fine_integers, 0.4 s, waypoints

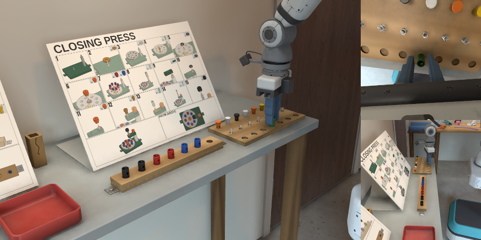R 472 130 29, 1 0 -100, 45 -89 0, 24. Camera -276 777 424, 83 -42 -38, -46 -89 -3
47219,12984,2862,-30557,-7271,-138,2410

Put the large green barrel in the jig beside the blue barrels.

47229,12974,2889,-30556,-7266,-149,82
